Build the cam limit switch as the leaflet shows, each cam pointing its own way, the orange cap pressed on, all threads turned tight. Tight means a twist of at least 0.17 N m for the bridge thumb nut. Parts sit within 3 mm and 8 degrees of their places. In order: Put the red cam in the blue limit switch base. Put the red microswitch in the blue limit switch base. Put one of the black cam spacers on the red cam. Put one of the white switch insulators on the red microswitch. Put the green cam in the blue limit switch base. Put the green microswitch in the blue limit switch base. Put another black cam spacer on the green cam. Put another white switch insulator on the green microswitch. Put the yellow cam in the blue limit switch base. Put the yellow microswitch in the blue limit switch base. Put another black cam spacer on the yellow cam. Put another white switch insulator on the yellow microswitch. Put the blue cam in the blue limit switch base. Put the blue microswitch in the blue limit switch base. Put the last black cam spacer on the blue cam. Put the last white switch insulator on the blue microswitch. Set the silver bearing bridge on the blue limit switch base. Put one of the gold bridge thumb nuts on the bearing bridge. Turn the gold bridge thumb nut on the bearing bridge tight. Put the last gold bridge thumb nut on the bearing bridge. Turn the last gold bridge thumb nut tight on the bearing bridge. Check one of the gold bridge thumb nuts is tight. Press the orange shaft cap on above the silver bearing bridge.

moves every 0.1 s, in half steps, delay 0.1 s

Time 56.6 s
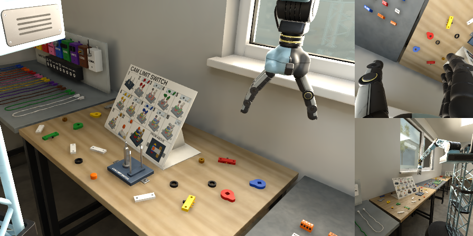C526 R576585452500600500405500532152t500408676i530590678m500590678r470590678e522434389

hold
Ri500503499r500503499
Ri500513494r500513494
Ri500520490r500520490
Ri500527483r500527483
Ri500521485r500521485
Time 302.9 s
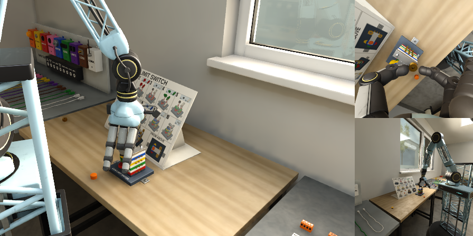C526 R467630463500600500502500400022t500476658i530624658m500521660r470617664e410462442

R502498500500392500500r500508493
R500500502500392500500r500504496
R500500502500390500500
R502500500500390500500
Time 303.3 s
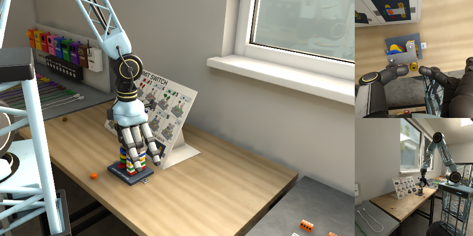C526 R467630463500600500570500429022t500476658i530624657m500521660r470622659e416460436

R502500502500392500500r500504496
R500500502502392500500r500503497
R500500502502392500500
R498500500500390500500
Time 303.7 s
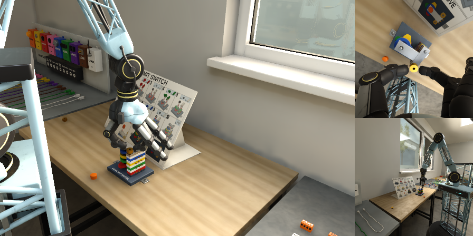C526 R467630464500600500600500497022t500476658i530624657m500521660r470621660e422459431

R498500502500390500500e527498473
R498500502500392500500r500503497
R500498500500392500500
R498498500500392500500
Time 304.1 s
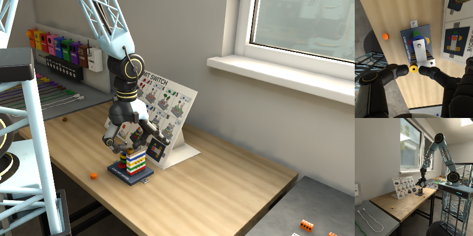C526 R467630464500600500574500567022t500476658i530624657m500521660r470620661e426459426

R498500500500390500500r500503497
R498500500500390500500
R498500500500392500500r500503497
R498500500500392500500r500503497
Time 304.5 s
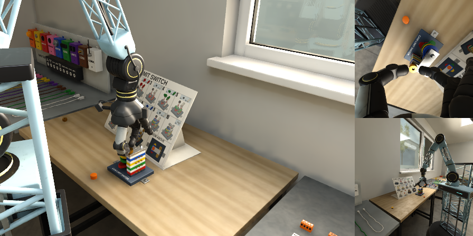C526 R466630464501600500506500600022t500476658i530624657m500521660r470618663e431459422

R500500498500392500500r500506494
R500500498500390500500e529502473
R498500498500390500500
R498500498500392500500t500502500m500498500
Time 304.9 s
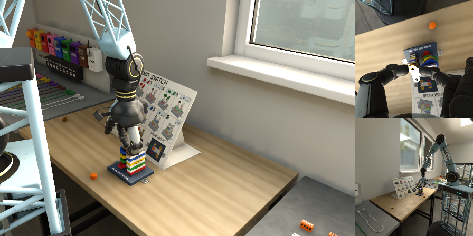C526 R466630464500600500435500576022t500476658i530624657m500521660r470619662e436459417

R500500498498392500500t500505500m500495500
R500500498498394500500m500495500
R500500500500426500500t500499500m500495500
R498500500500466500500t500500499m500498500
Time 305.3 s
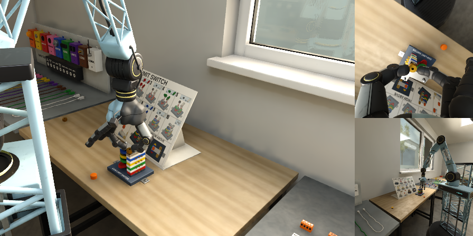C526 R466630463501600500402501522015t500478659i530624657m500517660r470619662e440459414

Rt500502498i500499501m500498498r500505496
Rt500505497i500495505m500494496r500502498
Rt500509496i500493506m500490494r500497502
Rt500509496i500492506m500490495r500493505
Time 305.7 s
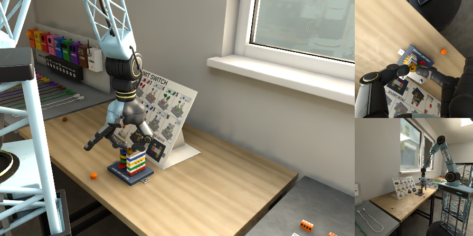C526 R466630463501600500401501515013t500478658i530621661m500514659r470617664e441459413

R500500500500516500500t500512494i500492506m500485492r500495504
R500500502500556502500t500515491i500492506m500480487r500498501
R498500502502592502500t500515491i500492505m500479487r500499500
R500502502500608500500t500517490i500492505m500477486r500499501
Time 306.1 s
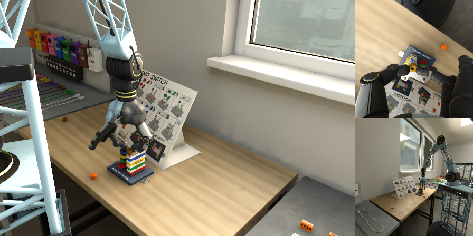C526 R466630463500600500411500546013t500478658i530610668m500515659r470609669e439459415

R500500502500608500500t500517491i500492505r500494504
R500500502500608500500i500492505
R500502500500610500500i500492504r500497502
R500502500500610500500
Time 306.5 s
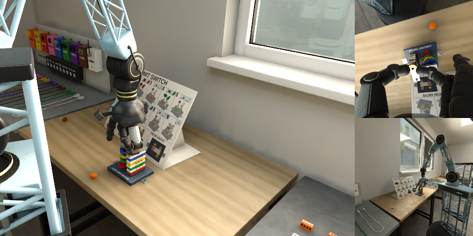C526 R467630464500600500468500595013t500479659i530600674m500515660r470604672e434459420

R502502500500610500500
R502502498500610500500i500496501
R502502498500608500500
R500502498500608500500e483502517
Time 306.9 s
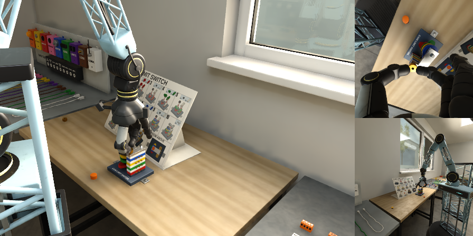C526 R467630464500600500542500591013t500479659i530595676m500515660r470605672e429459424

R500502496500608500500
R500502496500610500500
R500502496500610500500
R500502496500610500500
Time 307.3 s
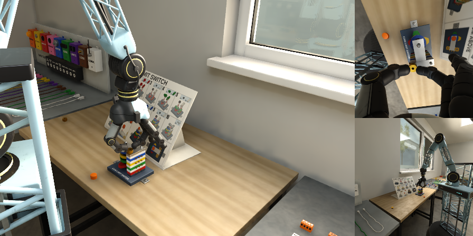C526 R468630464500600500589500545012t500479659i530594676m500515660r470605672e426459427

R498502496500608500500
R498502494500608500500
R496502494498608500500
R496502494498610500500
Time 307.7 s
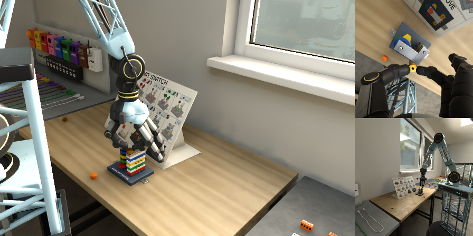C526 R468630463500600500593500463012t500479659i530594676m500515660r470605672e420460433

R496502496500610500500
R494502496500610500500
R494502496500608500500
R494502498498608502500
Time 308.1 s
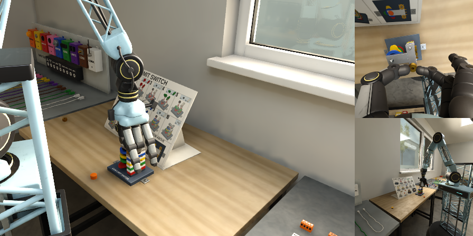C526 R468630463500600501541500409012t500479659i530594676m500515660r470605672e414461438

R494502498498608502500
R494502498498610500500e468512533
R492502498500610500500
R494502500500610500500
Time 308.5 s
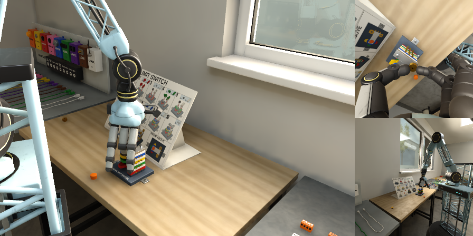C526 R467630463500600500467501406013t500479659i530594676m500515660r470605672e407463444

R498504498498608500500
R500504498498580500500
R498504498500540500500
hold
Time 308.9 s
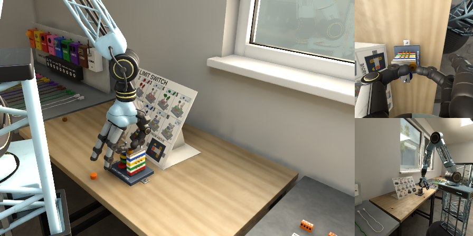C526 R466630463501600501423501436012t500479659i530594676m500514660r470605672e401466450

hold
R498502498498526502500
R498502498498552502500
R498504498498566502500
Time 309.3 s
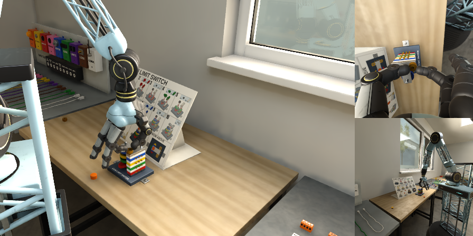C526 R466630463500600500414500449013t500479659i530594676m500515660r470605672e399467452

R498504498500562500500t500513492m500481488e466526540
R498502496500542500500t500505498m500493497e468524539
Rt500500499m500499500
Rt500499500m500501500e489510515
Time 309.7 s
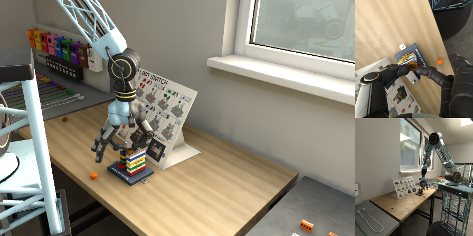C526 R466630463501600500403501477013t500478660i530594676m500515661r470605672e393471458

R498502496
Rt500499500m500502500
Rt500497500i500504498m500504500r500502498
Rt500495499i500512494m500507500r500508495
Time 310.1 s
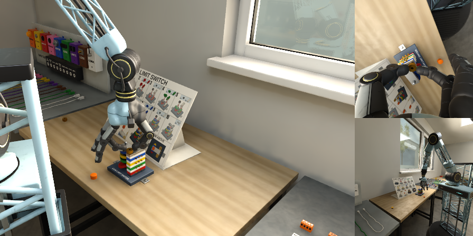C526 R466630463500600500403500477017t500476659i530595675m500517661r470605672e393471459

Ri500516491r500512492
Rt500499499i500520488r500513491
Rt500502499i500514491
R500492500i500510493r500506495e488502501
